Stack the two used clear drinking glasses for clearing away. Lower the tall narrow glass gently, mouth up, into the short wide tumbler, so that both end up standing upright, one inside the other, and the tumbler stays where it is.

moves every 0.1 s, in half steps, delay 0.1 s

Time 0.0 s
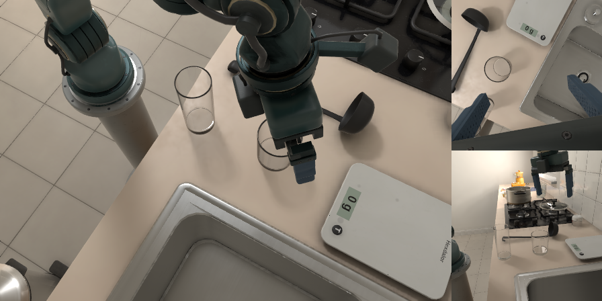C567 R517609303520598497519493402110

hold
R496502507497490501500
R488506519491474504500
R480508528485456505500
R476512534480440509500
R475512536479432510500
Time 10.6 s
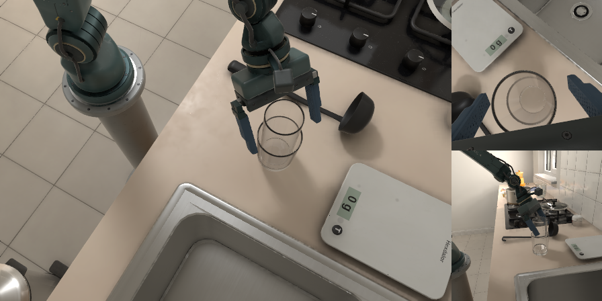C567 R521649321525584452411500454110

R491430518
R488414523
R487406525
R488414523
R491432518
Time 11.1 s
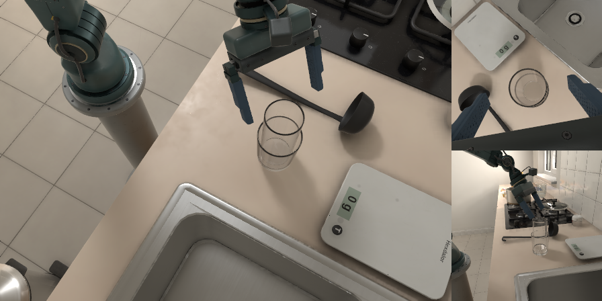C567 R518627327525584452411500454110

R494454513
R497472508
R499488502
hold
hold
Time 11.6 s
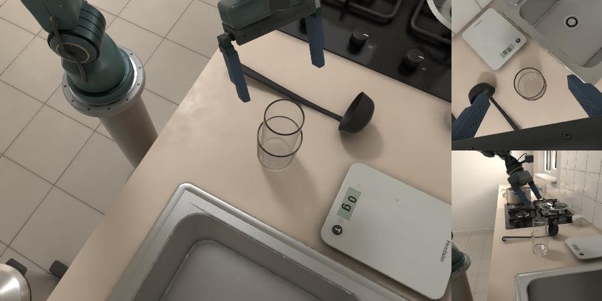C567 R517620329525584452411500454110

hold
hold
hold
hold
hold
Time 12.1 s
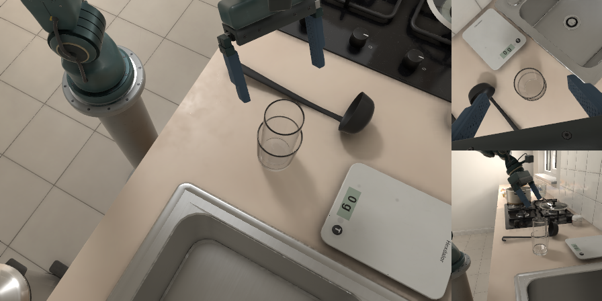C567 R517621329525584452411500454110

hold
hold
hold
hold
hold
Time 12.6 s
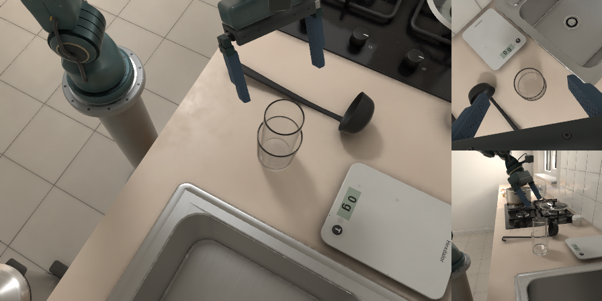C567 R517621329525584452411500454110

done
